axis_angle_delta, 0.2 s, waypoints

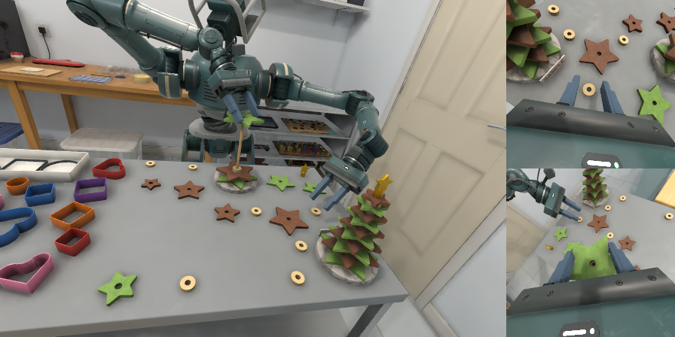R 433 27 1017, 51 49 -70, 69 -72 0, 63. L 571 231 847, 30 -65 -70, -91 -41 0, 39. Base. Camera 1021 -86 1205, -84 22 -50, 17 98 15

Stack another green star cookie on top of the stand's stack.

right position: 0.0 0.1 -0.5; gripper: 6.0
left position: -0.2 -0.1 -1.4
base: 0.0 0.0 0.0
